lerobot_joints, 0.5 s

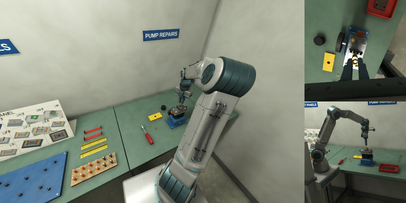R joints 61 24 34 100 -16 60 -137, 463 -280 229, 0 -1 -100, -90 -43 1, 12. Torso joints 557. Base. Head -20 41. Camera 3 121 727, 71 -26 -66, -35 -94 0
{"j1.pos": 60.7, "j2.pos": 23.8, "j3.pos": 33.8, "j4.pos": 100.2, "j5.pos": -15.7, "j6.pos": 60.4, "j7.pos": -137.0, "grip.pos": 11, "t1.pos": 557.5, "forward.pos": 0.0, "left.pos": 0.0, "turn_left.pos": 0.0, "pan.pos": -20.3, "tilt.pos": 40.9}

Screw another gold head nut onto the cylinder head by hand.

{"j1.pos": 59.3, "j2.pos": 20.7, "j3.pos": 34.2, "j4.pos": 113.1, "j5.pos": -15.2, "j6.pos": 50.9, "j7.pos": -132.6, "grip.pos": 0, "t1.pos": 557.5, "forward.pos": 0.0, "left.pos": 0.0, "turn_left.pos": 0.0, "pan.pos": -20.3, "tilt.pos": 40.9}
